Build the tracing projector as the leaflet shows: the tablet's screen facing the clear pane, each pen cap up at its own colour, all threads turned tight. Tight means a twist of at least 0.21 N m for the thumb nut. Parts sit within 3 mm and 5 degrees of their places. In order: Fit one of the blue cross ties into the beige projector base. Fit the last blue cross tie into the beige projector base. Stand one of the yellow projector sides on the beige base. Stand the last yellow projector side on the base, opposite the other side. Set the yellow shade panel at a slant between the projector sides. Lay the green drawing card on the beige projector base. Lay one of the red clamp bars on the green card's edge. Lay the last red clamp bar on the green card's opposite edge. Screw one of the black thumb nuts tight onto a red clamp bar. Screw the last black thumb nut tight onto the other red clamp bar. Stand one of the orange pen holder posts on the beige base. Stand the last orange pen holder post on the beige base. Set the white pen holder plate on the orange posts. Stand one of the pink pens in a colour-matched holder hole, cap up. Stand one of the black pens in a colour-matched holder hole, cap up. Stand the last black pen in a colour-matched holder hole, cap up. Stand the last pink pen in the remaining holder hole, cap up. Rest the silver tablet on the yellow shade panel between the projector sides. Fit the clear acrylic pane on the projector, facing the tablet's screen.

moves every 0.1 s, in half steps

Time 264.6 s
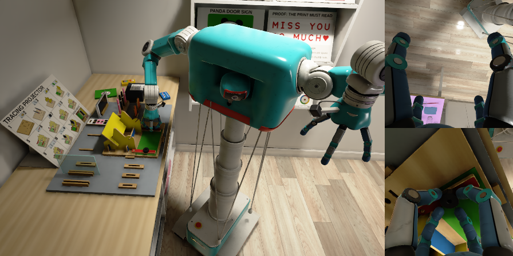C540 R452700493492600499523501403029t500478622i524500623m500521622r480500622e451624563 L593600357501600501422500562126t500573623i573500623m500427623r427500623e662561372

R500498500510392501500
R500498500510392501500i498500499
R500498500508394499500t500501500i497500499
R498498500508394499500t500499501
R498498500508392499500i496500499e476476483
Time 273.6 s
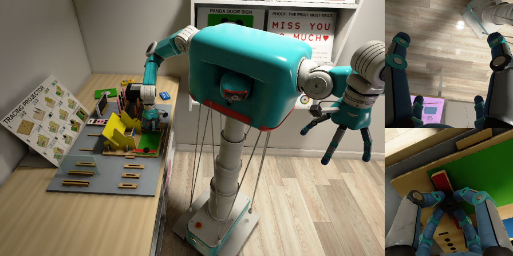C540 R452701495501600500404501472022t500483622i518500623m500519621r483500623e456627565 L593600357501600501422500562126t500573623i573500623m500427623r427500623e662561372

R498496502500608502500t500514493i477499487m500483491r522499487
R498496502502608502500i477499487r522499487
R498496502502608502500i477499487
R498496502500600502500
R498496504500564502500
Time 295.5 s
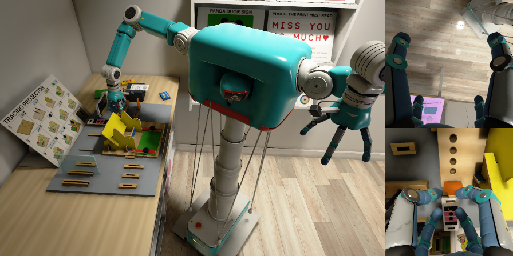C540 R405683512497600498425497434032t500477623i523500623m500523623r477500623e435581555 L593600357501600501422500562126t500573623i573500623m500427623r427500623e662561372

R532430570502498496500
R542442590502498496500
R546462600
R548490602502498498500
R548520602
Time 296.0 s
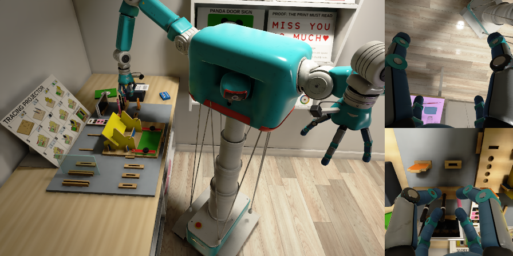C540 R417674537499600500426499433032t500477623i523500623m500522623r477500623e440554547 L593600357501600501422500562126t500573623i573500623m500427623r427500623e662561372

R545542594
R538550573500500498500
R525544547
R513524522
hold
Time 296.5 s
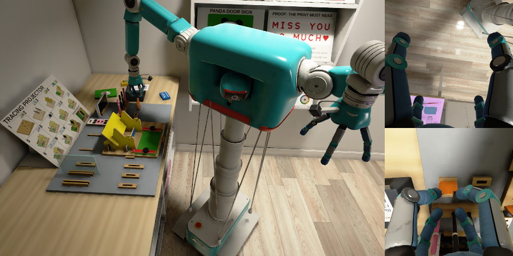C540 R424685551500600500426500433032t500477623i523500623m500522623r477500623e440561552 L593600358501600501422500562126t500573623i573500623m500427623r427500623e662561372

hold
hold
hold
hold
R498498502
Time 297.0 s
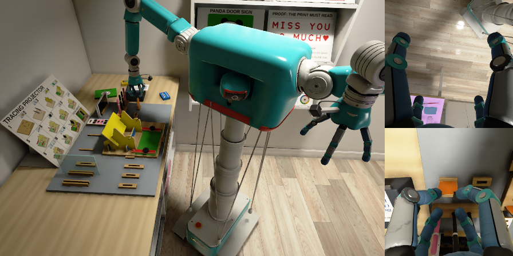C540 R424685551500600500426500433032t500477623i523500623m500522623r477500623e440561552 L593600358501600501422500562126t500573623i573500623m500427623r427500623e662561372

hold
hold
R498506502498498502500i499500500m500499500
R495518505t500504500i496500500m500496500r504500500
R496530503498498502500
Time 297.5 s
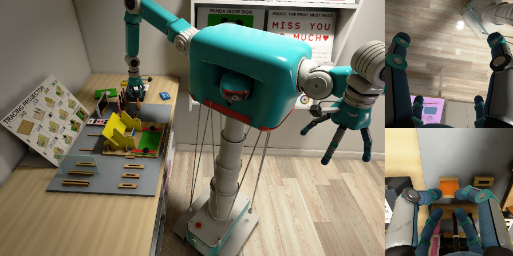C540 R423688551499600499427499432028t500479623i521500623m500521623r479500623e439563553 L593600357501600501422500562126t500573623i573500623m500427623r427500623e662561372

R498536502i496500500m500496500
R500534502t500504500i496500500m500496500r504500500
R500530500i496500500m500496500r504500500
R500522500t500504500i496500500m500496500r504500500
R500514500t500504500i496500500m500496500r504500500
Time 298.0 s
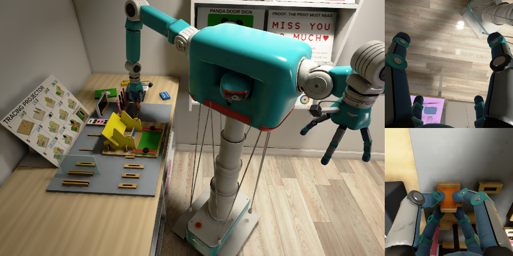C540 R423696551499600499427498432018t500484623i515500623m500515623r484500623e438571556 L593600358501600501422500562126t500573623i573500623m500427623r427500623e662561372

R500506500i495500500m500496500r504500500
Rt500504500i495500500m500495500r504500500
Rt500504500i495500500m500495500r504500500
Ri499500500m500499500r505500500
Rt500500499i498500499m500498499r502500499
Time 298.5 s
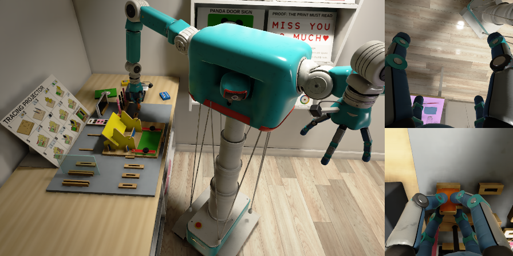C540 R423697551499600499427498432010t500488623i512500624m500512624r488500624e438572557 L593600357501600501422500562126t500573623i573500623m500427623r427500623e662561372

R500498502t500508496i486500492m500486492r513500493
Rt500516490i475500483m500475483r523500484
Rt500520486i470500477m500470477r528500478
R500494500t500519487r527500479
R500474500t500518488r526500480
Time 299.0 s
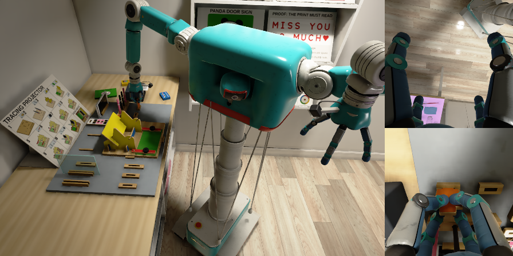C540 R422696551499600499427498432005t500491621i510500622m500510622r491500622e438572556 L593600358501600501422500562126t500573623i573500623m500427623r427500623e662561372

R500452498
R501448488
R501458472
R504468448
R507476426
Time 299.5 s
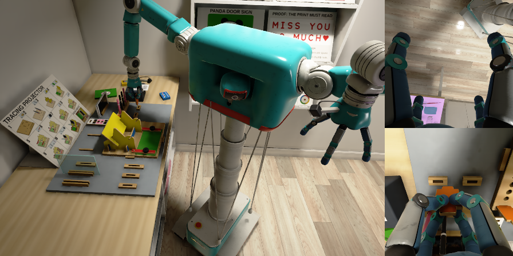C540 R423685543499600499427498432005t500491621i510500622m500510622r491500622e439562552 L593600358501600501422500562126t500573623i573500623m500427623r427500623e662561372

R511486407500502498500
R515498393502506498500
R520512388
R521522390
R521524408
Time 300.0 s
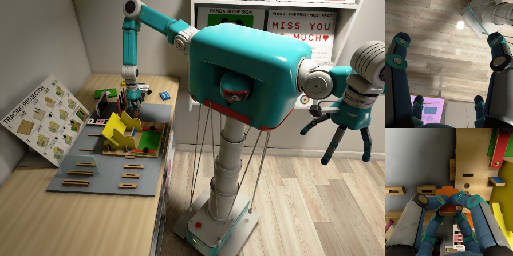C540 R428688515500600500425500433005t500491621i510500622m500510622r491500622e437571554 L593600358501600501422500562126t500573623i573500623m500427623r427500623e662561372

R521524430
R513516459
R506506485
hold
hold
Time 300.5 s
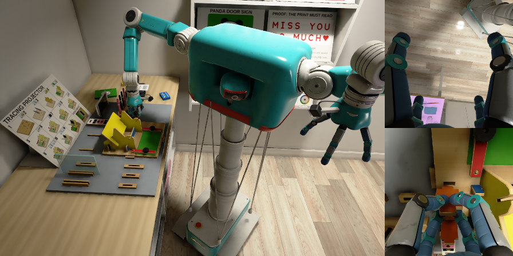C540 R430691507500600500425500433005t500491621i510500622m500510622r491500622e435583556 L593600357501600501422500562126t500573623i573500623m500427623r427500623e662561372

hold
R500498500
R502498500500500502500
R504502498498498504500
R508504497495496505500
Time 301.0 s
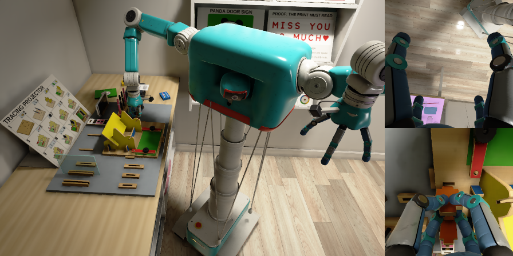C540 R431691507498600499426498433005t500491621i510500622m500510622r491500622e435583556 L593600357501600501422500562126t500573623i573500623m500427623r427500623e662561372

R508506497
R504508498
R500508500
R498508500m501472478
R500508500m501472478
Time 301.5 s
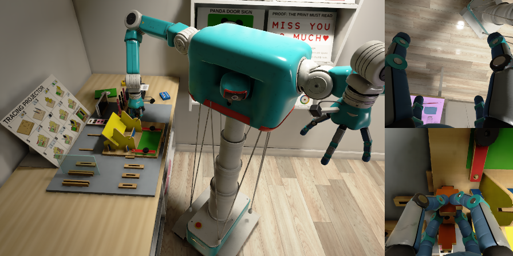C540 R431694507497600498427497432005t500491621i510500622m500510622r491500622e436586557 L593600357501600501422500562126t500573623i573500623m500427623r427500623e662561372

R502508502m501472478
R500508502m501472478
R500508500m501472478
R500506500m501472478
Rm501472478r526501480
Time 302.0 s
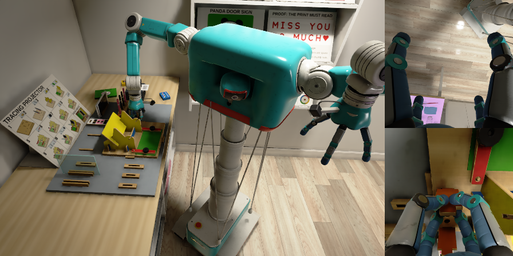C540 R431696507497600498427497432005t500491621i510500622m500510622r491500622e436589557 L593600357501600501422500562126t500573623i573500623m500427623r427500623e662561372

Rm502472478r526501480
Rm502472478r526501480
Ri471501477m502472478r526501480
Rt500510494i482500489m501483489r516500490
Rt500501499i498500499m500498499r502500499
Rt500499500i501500500m500501500r499500500
Rt500498500i503500500m500503500r497500500
Rt500497500i503500500m500503500r497500500
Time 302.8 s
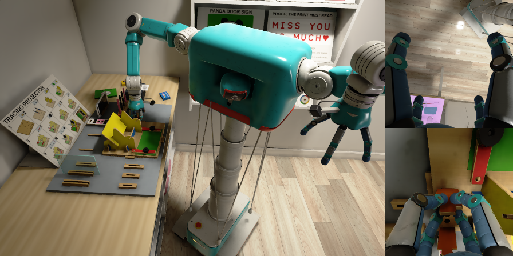C540 R431696507497600498427497432010t500488622i512500623m500512623r488500622e436589557 L593600357501600501422500562126t500573623i573500623m500427623r427500623e662561372

Rt500492500i508500500m500508500r492500500
Rt500488501i512500500m500511500r489500500
Rt500491501i509500500r491500501
R502496500t500498501i504500501m500504501r496500501
R502480500t500493501i508500501m500509501r491500501
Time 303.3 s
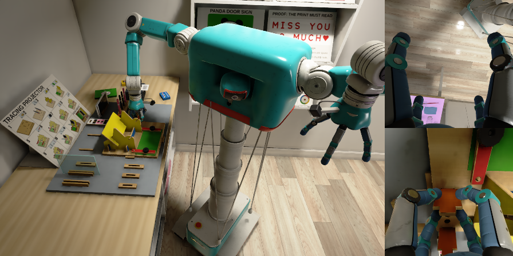C540 R431696507497600498427497432031t500477623i522500623m500522623r478500623e436589557 L593600357501600501422500562126t500573623i573500623m500427623r427500623e662561372

R502456502t500485500i516500500m500516500r484500500
R494448503t500477500i523500500m500523500r477500500
R481452504t500478500i522500500m500522500r478500500
R457454509t500486500
R428452513
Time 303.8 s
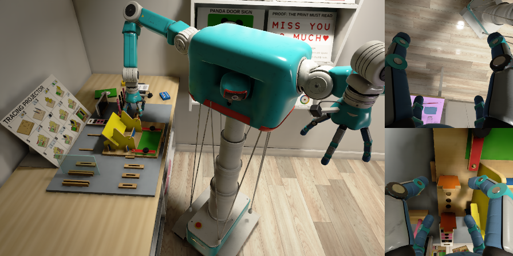C540 R427685508497600498427497432080t500452624i546500624m500546624r454500624e436575554 L593600357501600501422500562126t500573623i573500623m500427623r427500623e662561372

R402458514
R390470513502500500500
R384484512502500498500
R384498510502502496500r499500500
R384514506
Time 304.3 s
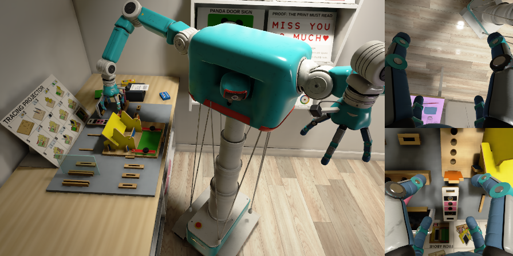C540 R398678511498600499426498433085t500450623i549500623m500549623r451500623e435577553 L593600357501600501422500562126t500573623i573500623m500427623r427500623e662561372

R387526505502500498500
R397538504
R409550501502502500500
R433558502
R462556501
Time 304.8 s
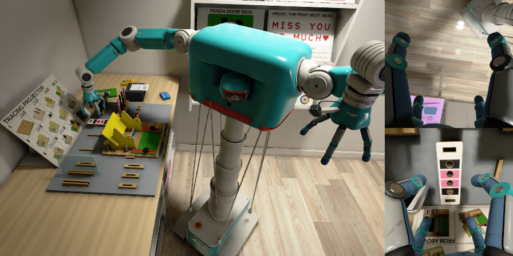C540 R372689512501600499425500434085t500450623i549500623m500549623r450500623e429604544 L593600357501600501422500562126t500573623i573500623m500427623r427500623e662561372

R482538502
R494514501502500502500
hold
hold
R498506500500498500500
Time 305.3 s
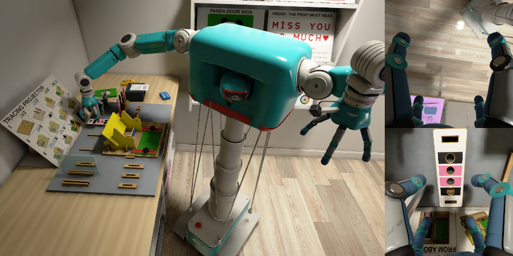C540 R370694512500600500425500433085t500450623i549500623m500549623r450500623e428609541 L593600357501600501422500562126t500573623i573500623m500427623r427500623e662561372

R496518498498496500500
R498528496
R498532498
R500534500
R502530502
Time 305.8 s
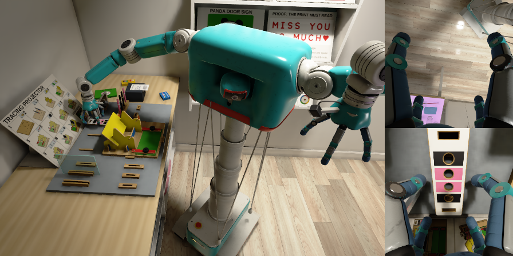C540 R369702511500600499427499432085t500450623i549500623m500549623r450500623e429615537 L593600357501600501422500562126t500573623i573500623m500427623r427500623e662561372

R502522502
R500514500
R500506500
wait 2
Rt500504500i496500500m500496500r504500500
Rt500505500r505500500
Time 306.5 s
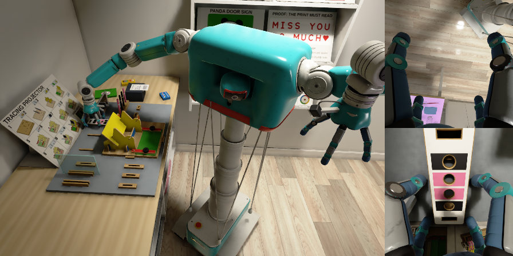C540 R369706511500600499427499432084t500451623i549500623m500549623r451500623e429618535 L593600357501600501422500562126t500573623i573500623m500427623r427500623e662561372

Ri496500500m500496500
Rt500504500i495500500m500495500r505500500
Rt500505500i495500500m500495500r505500500
Ri495500500m500495500r505500500
Rt500505500i495500500m500495500r505500500
Rt500501500i499500500m500499500r501500500
Rt500507498i490500498m500490498r510500498
Rt500513497i481500496m500481496r519500496
Rt500518496i474500493m500474493r525500493
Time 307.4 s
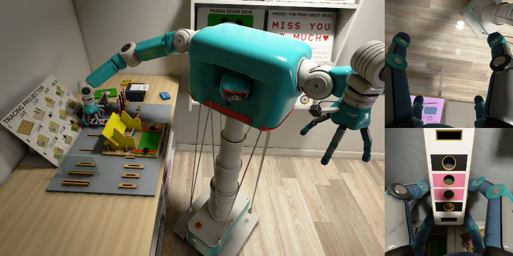C540 R369706511500600499426499432066t500460623i540500623m500540623r461500623e429618535 L593600357501600501422500562126t500573623i573500623m500427623r427500623e662561372

hold
Rt500516496m500477494
Rm500478494
hold
R502492500
R502466500
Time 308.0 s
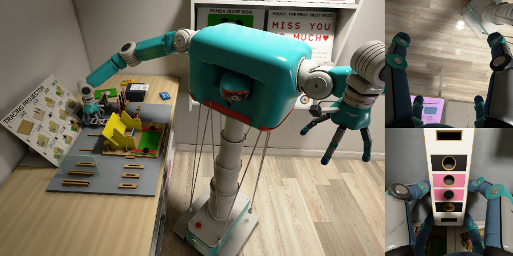C540 R369705511500600499426499432063t500461623i539500623m500538623r463500622e429618535 L593600357501600501422500562126t500573623i573500623m500427623r427500623e662561372

R504434500r520500495
R518412500
R536402498
R559406499i477499493m501481495r519499495
R577422495
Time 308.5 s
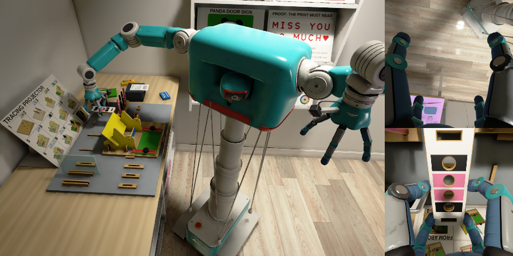C540 R379682511499600500427499432062t500461623i539500623m500536623r464500622e430598548 L593600357501600501422500562126t500573623i573500623m500427623r427500623e662561372

R597442494500502500500
R612460493i477499493m501482495r518499495
R614484490500502498500i477499493m501482495r518499495
R606504489i477498493m502483495r517498495
R578520491i477498493m502483495r517498495
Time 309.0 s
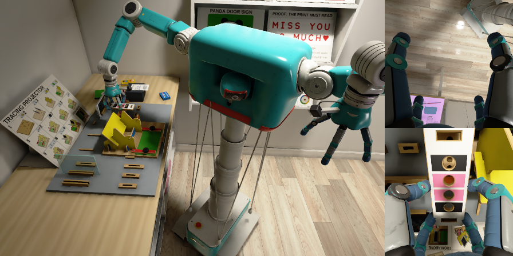C540 R407677508499600501425500433060t500461623i539500623m500535622r465500622e435575553 L593600357501600501422500562126t500573623i573500623m500427623r427500623e662561372

R543528495i477498494m502484496r517498496
R518540498i477498494m502484496r516498496
R506546501i477497494m503484496r516497496
R500530500i477497494m503484496r516497496
R500508500i477497493m503484495r516497495
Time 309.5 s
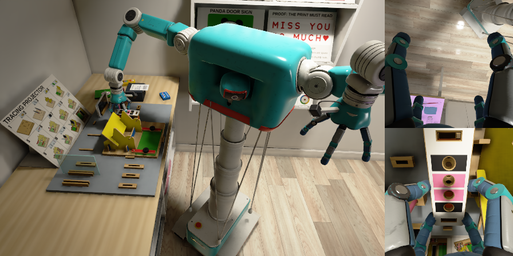C540 R410687508500600500425500433060t500461623i539500623m500535622r465500622e435584555 L593600358501600501422500562126t500573623i573500623m500427623r427500623e662561372

Ri477497493m503484495r516497495
Ri477496493m503484495r516496495
Ri477496494m504485496r516496496
R502502502498500498500i477496494m504485496r516496496
R502506502i477496493m504485496r515496496
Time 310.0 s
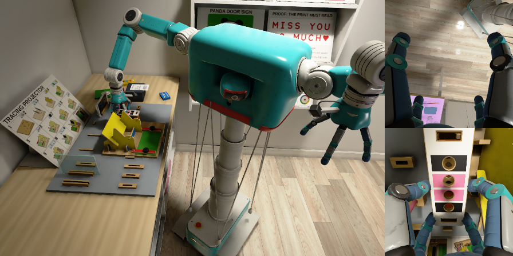C540 R411687508501600500425500433060t500461623i539500623m500535622r465500622e435584555 L593600357501600501422500562126t500573623i573500623m500427623r427500623e662561372

R504510502498500496500i477496493m504485496r516496496
R502510502i477496493m504485496r515496496
R500510502i477496493m504486496r515495496
R500508500i477495493m504486496r515495496
R502508500i477495493m504486496r515495496
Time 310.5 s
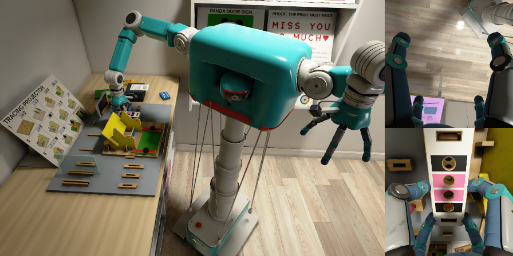C540 R411690508502600499426501433060t500461623i539500623m500535622r465500622e435587555 L593600357501600501422500562126t500573623i573500623m500427623r427500623e662561372

R502508502i477495493m505486496r515495496
R500508502i477495493m505486496r515495496
R500508500i477495493m505487496r515495496
R500508500i477495493m505487497r514495496
Ri477495493m505487497r514494496
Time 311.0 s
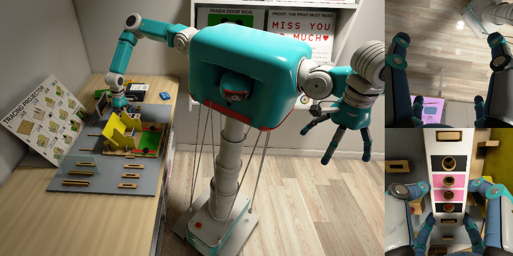C540 R411693508502600499425501433060t500461623i539500623m500535622r465500622e435590556 L593600357501600501422500562126t500573623i573500623m500427623r427500623e662561372

Ri477494493m505487497r514494496
Ri477494493m505486496r514494496
R500500500i477494493m505486496r515494496
Rt500514497i480495495m503488497r513495497
Rt500506499i491498499m502494499r506498499
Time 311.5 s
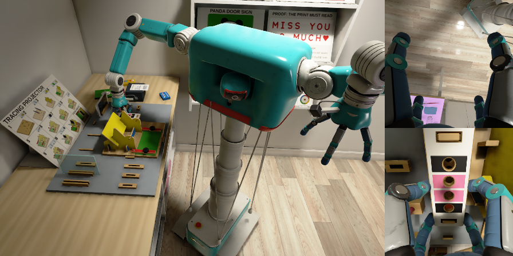C540 R411693508502600499425501433062t500461623i539500623m500537623r463500622e435590556 L593600357501600501422500562126t500573623i573500623m500427623r427500623e662561372

Rt500499500i501500500m500499500r501500500
Rt500498500i502500500m500501500r499500500
Rt500497500i503500500m500501500r499500500
Rt500497500i503500500m500502500r498500500
Rt500491500i508500500m500509500r492500500
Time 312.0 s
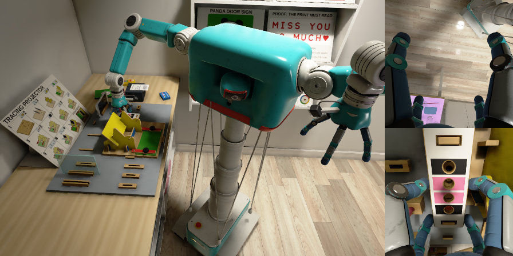C540 R411693508502600499426501433071t500457623i543500623m500542623r458500623e435590556 L593600357501600501422500562126t500573623i573500623m500427623r427500623e662561372

Rt500491500i509500500m500510500r491500500
Rt500495500i505500500m500509500r491500500
Rt500499500i501500500m500503500r497500500
Rt500502500
Rm500498500
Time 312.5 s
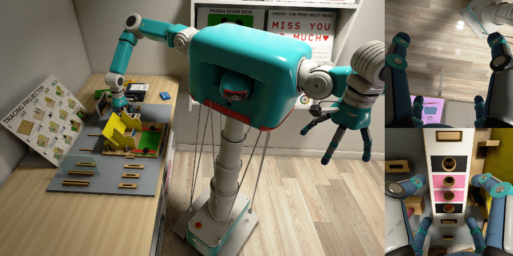C540 R411693508502600499426501433086t500451623i549500623m500550623r450500623e435590556 L593600357501600501422500562126t500573623i573500623m500427623r427500623e662561372

Rt500501500
hold
hold
R488472501500498500500t500506500i493500500m500493500r507500500
R475446503500494500500t500511500i488500500m500488500r513500500
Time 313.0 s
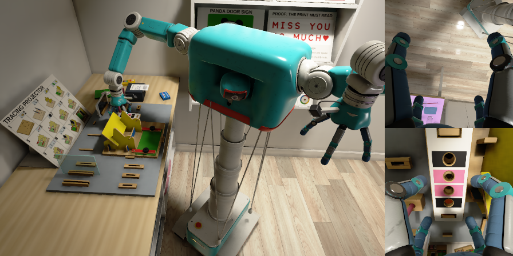C540 R409689508502600499426501432078t500454623i546500623m500546623r453500623e435589555 L593600358501600501422500562126t500573623i573500623m500427623r427500623e662561372

R469430504498472500500t500511500i488500500m500488500
R471426507498448500500t500512500i488500500m500488500r512500500
R475426509500436502500t500512500i488500500m500488500r512500500
R484428512500432502500t500512500i488500500m500488500r512500500
R494432517500432500500t500511500i488500500m500488500r512500500
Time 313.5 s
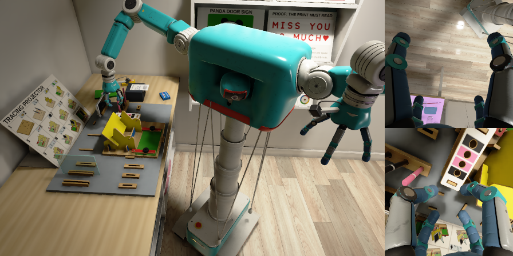C540 R403670510501600499468500405042t500473623i529500623m500528623r471500623e436570552 L593600358501600501422500562126t500573623i573500623m500427623r427500623e662561372

R499438524500432500500t500503499i496500499m500496499r504500499
R506448535500432500500t500508497i488500496m500489496r511500496
R509458543500432500500t500501500i498500500m500499500r501500500e526438485
R506474549500434500500t500507498i491500497m500491497r509500497
R498490552500438500500t500510496i486500494m500486494r514500494
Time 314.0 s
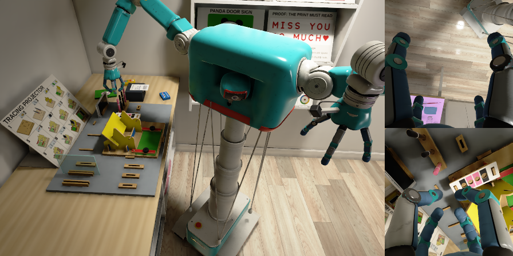C540 R404660521500600500529500404025t500481621i519500621m500519621r481500621e442552548 L593600357501600501422500562126t500573623i573500623m500427623r427500623e662561372

R491510545500442500500t500500501i499500500m500500501r500500501
R488528535500448500500t500503499i494500498m500495499r505500499
R489542523500452500500t500493504i509500505m500509505r491500505
R492546513500458500500r494500503
R497530506500476500500t500495502i508500503
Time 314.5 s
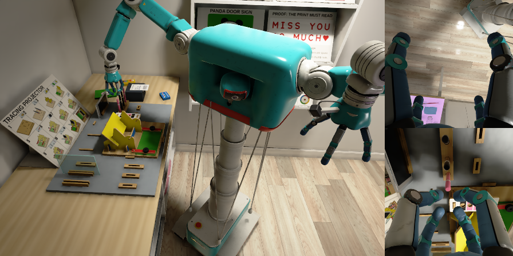C540 R401669528500600500566500425027t500479623i519500623m500520623r480500623e440558551 L593600357501600501422500562126t500573623i573500623m500427623r427500623e662561372

R500508502502492500500
hold
hold
R500508500498500500500t500504500i496500500m500495500r504500500
R500518502t500505500r505500500
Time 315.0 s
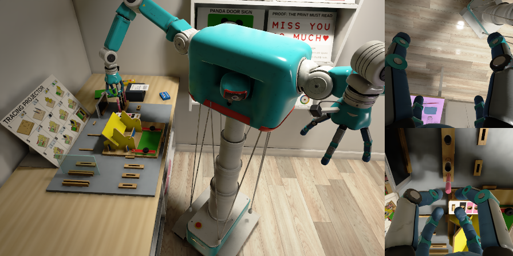C540 R401671528500600500568500426026t500480623i520500623m500520623r480500623e439560551 L593600357501600501422500562126t500573623i573500623m500427623r427500623e662561372

R502528502500500502500t500505500i495500500m500494500r505500500
R500534500500500502500t500505500i495500500m500494500r505500500
R500536500t500505500i495500500m500494500r505500500
R500532500t500505500i495500500m500494500r505500500
R500522500t500505500i495500500m500494500r505500500
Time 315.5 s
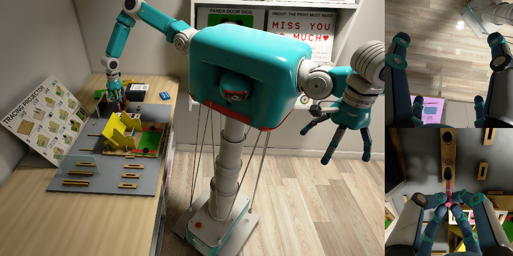C540 R401680528499600500568500426010t500488623i514500623m500512624r487500623e437568553 L593600358501600501422500562126t500573623i573500623m500427623r427500623e662561372

R500514500t500505500i495500500m500494500r506500500
Rt500505500i495500500m500494499r506500500
Rt500500499i494500500m500499499r506500500
Rt500504498i495500497m500492496r505500497
Rt500508495i489500493m500486492r511500493
Rt500513493i483500489m500480488r517500488
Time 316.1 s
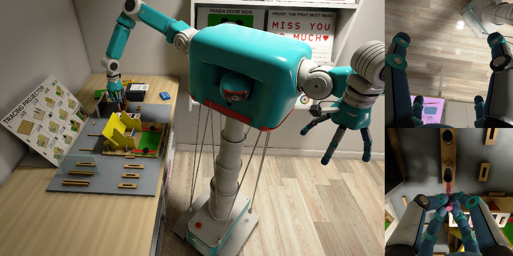C540 R401681528499600500568500426006t500490623i510500624m500509624r491500624e437570553 L593600357501600501422500562126t500573623i573500623m500427623r427500623e662561372

hold
Ri484500490
hold
Rm500482489
R500494502
R500470500
